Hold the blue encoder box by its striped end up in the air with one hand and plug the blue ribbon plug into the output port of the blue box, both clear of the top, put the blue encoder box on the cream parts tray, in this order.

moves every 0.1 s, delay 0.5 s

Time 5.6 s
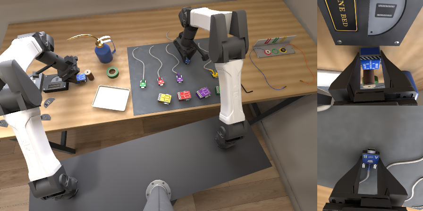C566 R540670396495599510413500452031 L398667365537592517462498592040

R493433482510521504500 L496456471508472504500
R491430478508525503500 L498458465509469504500
R487437476505528503500 L500468464509467503500
R485447475501529502500 L502481462508467502500
R484457475498530502500 L504491461507467501500
R485463476496529502500 L507495461507468501500
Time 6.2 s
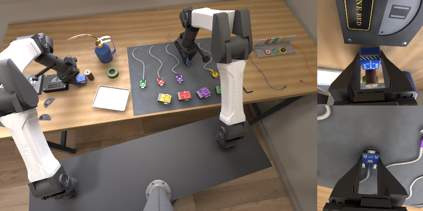C566 R541668393495599511411500454031 L398666362536591518457499590040

R485464481497527502500 L508498464508470502500
R485463486500525503500 L507500469509474502500
R487463490502521503500 L506512474507479502500
R488466492502517502500 L506528478502485501500
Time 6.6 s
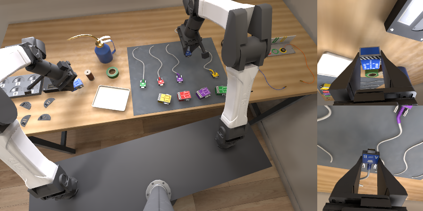C566 R538649391493597522404499473031 L401657348529591528437496577040

R491471495503513502500 L505534483499490500500
R493475498 L503529489498494500500
R496479498 L501521496
R497480499 L500515500499498501500
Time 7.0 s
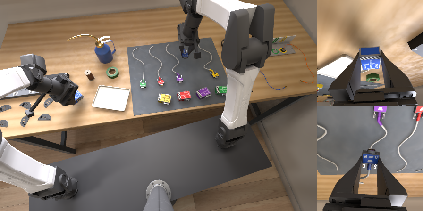C566 R533642384496598517400496498031 L405659330521591535417497556040

hold
hold
L500513500500499501517
L499508503501500501500
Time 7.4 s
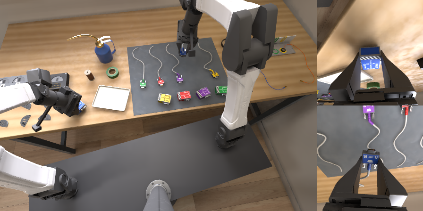C566 R530638382496598517401494511031 L407667321517592535412499547040

L499501506504501500500
L500493512510502498500
L502488518517504496500
L504486521524506493500
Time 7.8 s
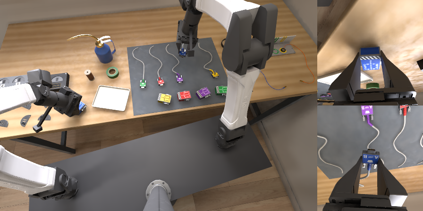C566 R530638381496599516401494514031 L407667321517592535411499546040

L504483520529507491500
L501482517532507489500
L501483514533507489500
L501489509531507488500
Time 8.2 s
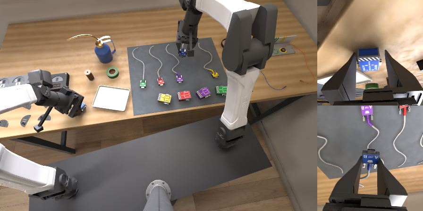C566 R530638381496599516401494514031 L407668322517591537411498546057

L502494505527506489500
L503500501521505490500
L503504499515504492500
L503507497510503493500
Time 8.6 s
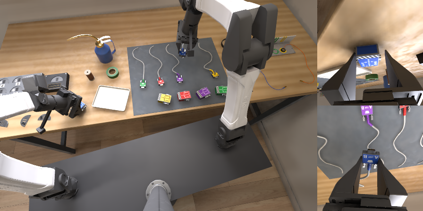C566 R530638381496599516401494514031 L407667324525582551412497547057

L503509495506502495500
hold
L503509495501501499500
hold
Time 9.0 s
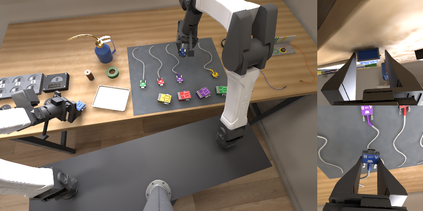C566 R530638381496599516401494514031 L407667323534567566412498548057

hold
L504503499505504498500
L504498502511506497500
L505496501514507494500
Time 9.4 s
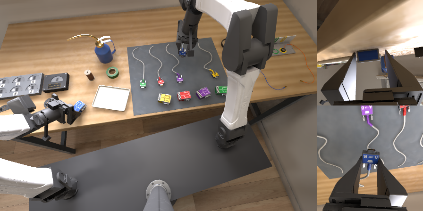C566 R530638381496599516401494514031 L407668322538559571412499548057

L505496499515507492500
L504497497513506492500
L503499496511504493500
L503501496508503494500
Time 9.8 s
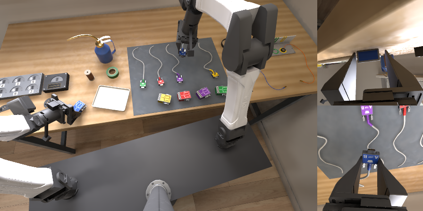C566 R530638381496599516401494514031 L407667322539558572412499548057

L504502496
L503502497504502497500
hold
hold
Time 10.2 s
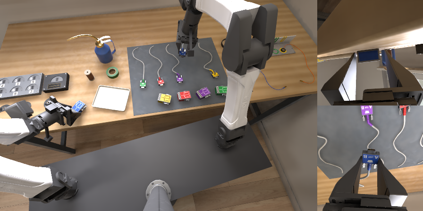C566 R530638381496599516401494514031 L407667322544549575414499551057

L503502497501501499460
L503503497501501499460
L503503497500501499460
L502503497500501499490
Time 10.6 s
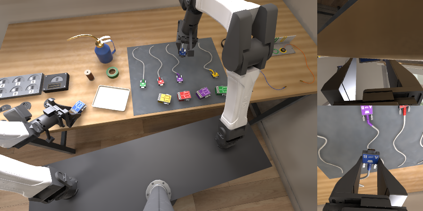C566 R530638381496599516401494514031 L407667321547543577415501552057

R498481501504502500500 L502501497500500499490
R496479497503507500500 L501490498497497498490
R493477493501512501500 L501478499494493497500
R488474489499517503500 L503465499492487497500
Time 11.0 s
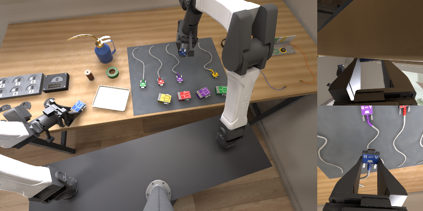C566 R530638381496599516401494514031 L407667321548542577415500552040

R483472487498520504500 L505456501493482500500
R480470485497523506500 L512453504496477502500
R477470484497524507500 L521458504497473502500
R476471483496525507500 L529466503497469502500
R476471483496525507500 L532470504497466502500
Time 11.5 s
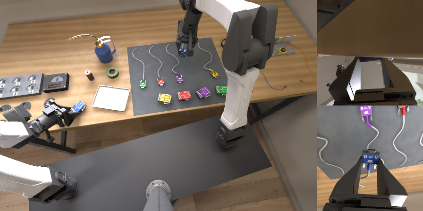C566 R530638381496599516401494516031 L407667321548542577415501552040

R475472483496525507500 L533467507500464503500
R475474481495525507500 L532466510502463503500
R475478479494526507500 L535474510501462505500
R476481477493526507500 L539478513500462507500
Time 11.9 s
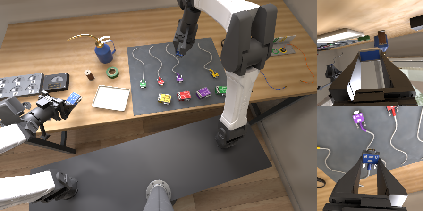C566 R526635378497599512405493532031 L409651324536543583409497542040

R475483477492526507500 L544476516502463509500
R474485476492526507500 L545478517503464510500
R473487477492526507500 L543481512503465511500
R471488478493525508500 L542483508503467512500
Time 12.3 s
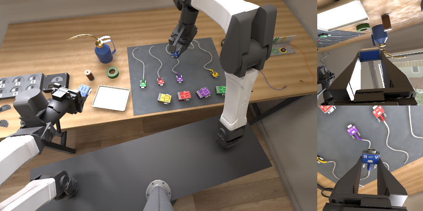C566 R521633374496600507414493551031 L425639327520542589404492525040

R469488480494525509500 L542485507504469513500
R468488483495524510500 L543486507505471514500
R468489484497522510500 L543488508505474513500
R468491486498520510500 L542487508505478512500
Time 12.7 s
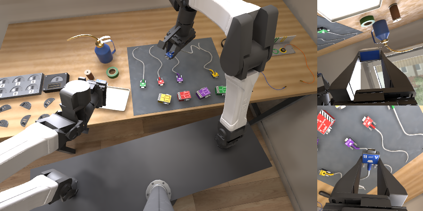C566 R515630370492600503429492570031 L448634331496544590401486503040

R471493486499516510500 L537488507505482510500
R474493487499513509500 L532489506504486508500
R479493489 L526491506504490506500
R483493490501506506500 L519494506503493504500
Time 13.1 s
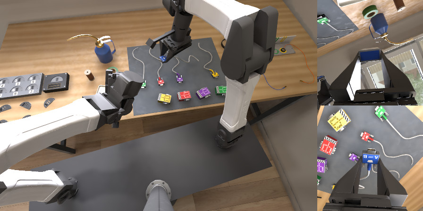C566 R509629365489599498443495582031 L464631335475543587404478483040

R487492493 L510496503
hold
hold
hold
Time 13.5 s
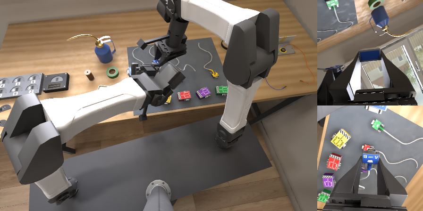C566 R502630360484599496457497590031 L482627340459538583409474467040

L501498501
L502498502503499502500
L503498502
hold
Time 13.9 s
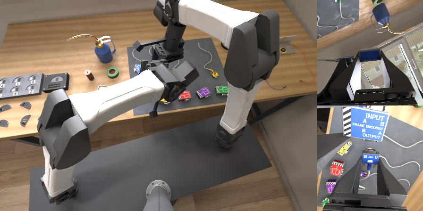C566 R499631357482598495462497593031 L490626342453536581412474461040

R493491497501502505500
R492492496500503505500
R491494494499504505500
R490496491499504505500
R489496490499504504500
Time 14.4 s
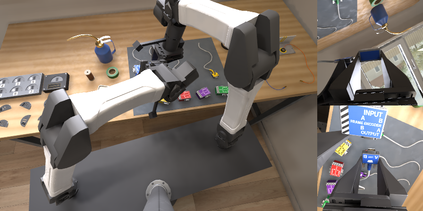C566 R498631357482598496463497593031 L489626341452536580413473460040

R489495489499503504500
R489493491
R490491494501501505500
hold
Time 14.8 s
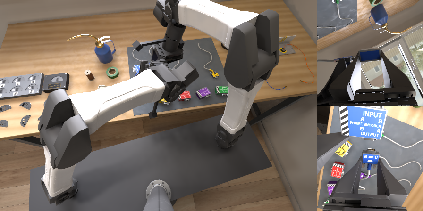C566 R498631357481598495465498594031 L489626341452536580413473460040

hold
R493491497
hold
hold
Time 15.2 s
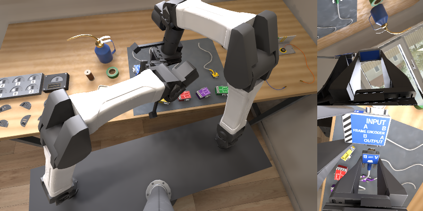C566 R497633354481598492467501594031 L489626341452536580413473460040

R493492498 L503497502
R492492499501500505500 L502496501
L502496501503499501500
hold
R493493500502500505500
R493493500
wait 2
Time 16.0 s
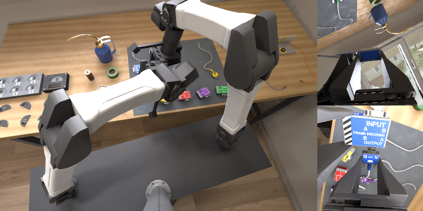C566 R496633354480598492467501594031 L489626341452536580413473460040

R494493498501500504500
hold
R495493498
R496494497501498504500 L502495502502500501500
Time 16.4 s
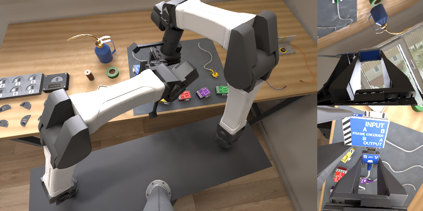C566 R496632354480598492467500594031 L489626341452536580413473460040

R496495497501497504500 L501494502
hold
R496495497
R496495497501497503500
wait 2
R495494495500499502500 L505498500502501498500
R491493492499500502500 L511501499501502496500
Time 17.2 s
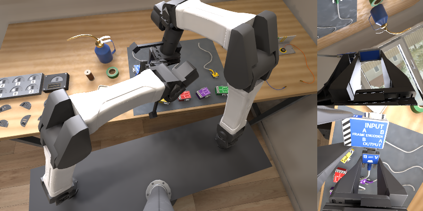C566 R495632354479597492466500594031 L489626341452536580413473460040

R482487485497498505500 L521505499501504491500
R472480477495496509500 L534508499501505485500
R458471469493493516500 L551511498502507478500
R445461462492490523500 L568513497502510470500
R432448458491487532500 L586514495502513463500
R422437456491486538500 L602515493502515456500
R421435457491485540500 L606515493502516453500
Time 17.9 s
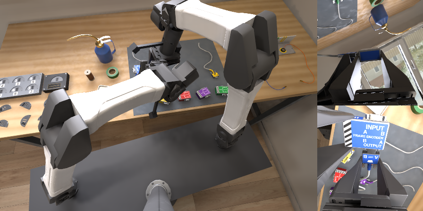C566 R495632353479597492466500594031 L489626341452537580412473460039

R422435458 L607516494
L605516494502515453500
hold
hold
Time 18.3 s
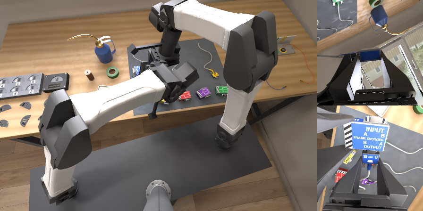C566 R494632352479597491465501594031 L490626340454538580412473462039

hold
R438450473495490534500 L586511498503512461500
R452464485498493527500 L567507501504509469500
R467477493499496520500 L549502503504506477500
R483489499501499512500 L532497504504503484500
R500500507501502505500 L514493504504501492500
R515508513502504498500 L497488503504499500500
R516508515503504497500 L483483504504497507500
R515507514 L472479504505496512500
R513507513 L471479504505495513500
L473479502
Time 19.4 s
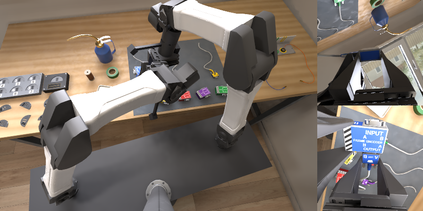C566 R494632352480597491465502594031 L490626340454538580412473462039

hold
hold
hold
R507504506502501498500 L488485501504498505500
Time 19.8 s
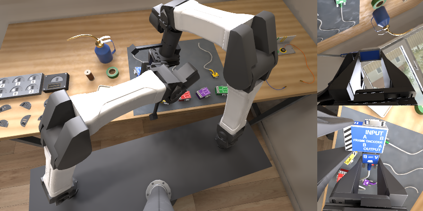C566 R495633352480598490467503594031 L489627340453538579412472462039

R502501502501500500510 L498489500503499500500
R501501501500500500509 L500490500503500499500
R501501501 L501491500
R501501501
R503499502
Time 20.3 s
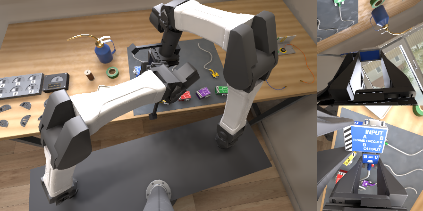C566 R495633353479597491467502594031 L488626340452537579413471461039

R510491504501498499500
R519483508502496499500
R530481516503495498500
R539482526505495498500 L500490503503500497500
R545487532509495498500 L506488507505504492500
R551493535512495498500 L511485512508509486500
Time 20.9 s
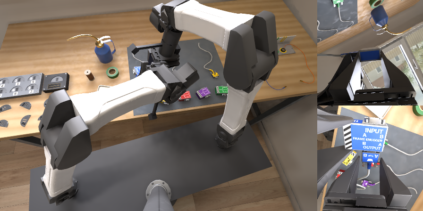C566 R495633352478597490467502594040 L489626340452537580412471462039

R554498535514496497500 L507485511509515481500
R555500534515497497500 L499483511511520478500
R552501530516497496500 L482485510513523476500
R548502524515498496500 L467491508514526477500
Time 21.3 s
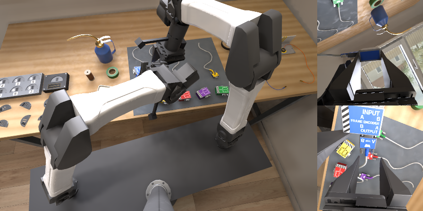C566 R501629358478597492465500594040 L489626340452537580412471461039

R542501519514498496500 L457499507513525480500
R535499514512498497500 L456506507513523483500
R528498510510499497500 L458509506512520486500
R522497507 L460513503
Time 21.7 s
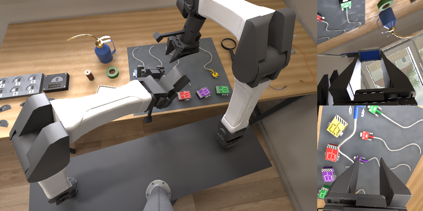C566 R514630366480598499466494594040 L487629339462540584408477469039

L463519499508512492500
R510496503506499499500 L467525497504509495500
L476523498502506497500
L483519500502504498500
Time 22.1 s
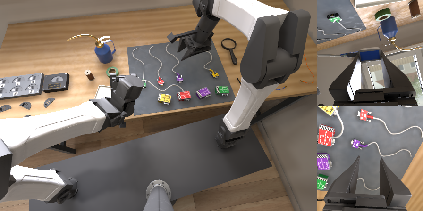C566 R528632372483598507466487593040 L466638337484541590401492485039

L492512502
L498506502502503499500
R505495503504500499500
hold
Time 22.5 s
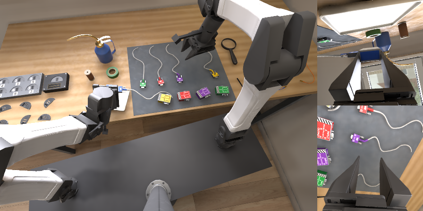C566 R531632372484598510466485593040 L450650333491543590400495492039

hold
L504491510508501495500
L506487514512500490500
L506488516515500487500
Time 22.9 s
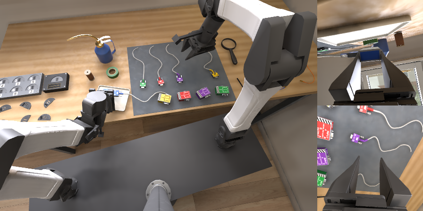C566 R531632372484598510466484593040 L446655332492545589400495493039

L504494514516499486500
L500504510514499487500
L497512506511499489500
L494514503508499492500
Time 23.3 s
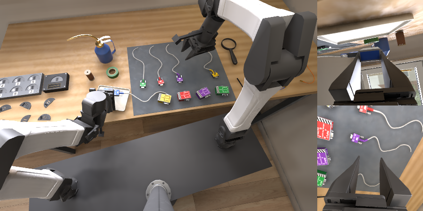C566 R531632372484598510466484593040 L447655333493544589400496494039

L494513502506499494500
L496507503505500496500
L497504503504500497500
L498500503
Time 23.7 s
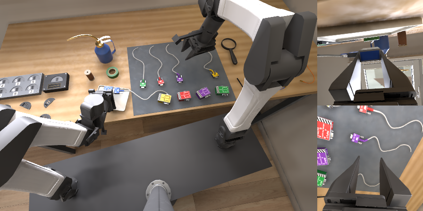C566 R531632372484598511466484593040 L447656335495537593400504493039

hold
L499499501502500498500
hold
hold
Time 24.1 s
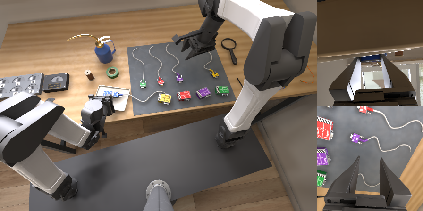C566 R531632372484598511466484593040 L444664334494537593401506492039

L500494503503500499517
L500490503
L496493492498499501500
L492497478491499504500
L489495464485501504500
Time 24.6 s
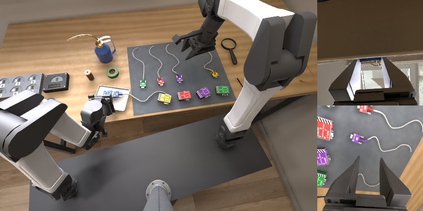C566 R531632372484598511466484593040 L444664335495536593401507492039

L486494455481504504500
L484484456480505501500
L482476460481507499500
L474473466483505497500
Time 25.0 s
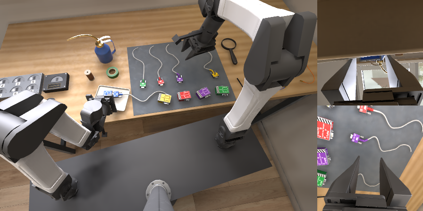C566 R531632372484598511466484593040 L444663335495535593401507492056

L470476470485504497500
L471482476486503498500
L475485482489503498500
L481489488492502499500
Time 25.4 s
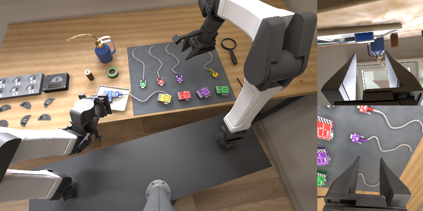C566 R531632372484598511466484593040 L441653328497540592400507493056

L486490494495502499500
L493491497
L498491500499502500500
L501491501
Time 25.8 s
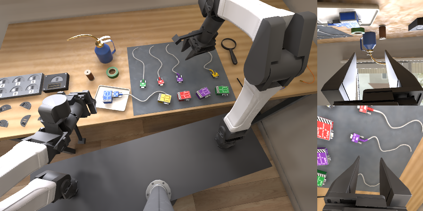C566 R531632372484598511466484593040 L431641323497545589401511491056

hold
hold
hold
hold
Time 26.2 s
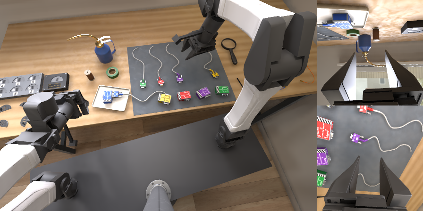C566 R531632372484598511466484593040 L426640321496549587401511489056

hold
hold
hold
hold
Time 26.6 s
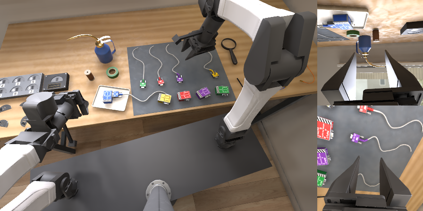C566 R531632372484598511466484593040 L426640320496551586401511489056

hold
hold
hold
hold
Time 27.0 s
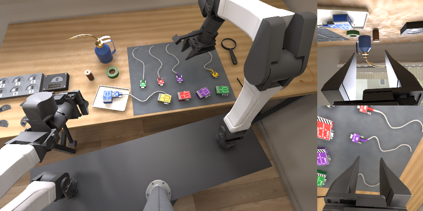C566 R531632372484598511466484593040 L426640320496551586401511489056

done
